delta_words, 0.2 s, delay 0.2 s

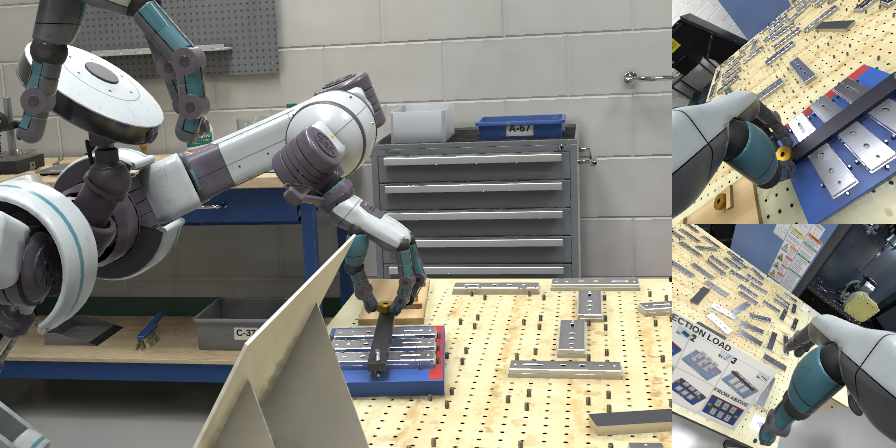R -191 78 904, 0 100 0, 98 0 -22, 119, tips 21 -14 152, 30 130 154, 6 130 155. L 49 449 1654, 0 100 2, -98 0 22, 19, tips 22 -39 153, 34 -78 154, 8 -79 154. Camera 521, -1 19 98, 100 6 0

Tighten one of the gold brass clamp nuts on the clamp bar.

R right 0 tipaway 0t500500500i500500500m500500500 L left 1 up 1 away 2 tipnear 1 cw 42 close 15t501480493i499510497m500512496
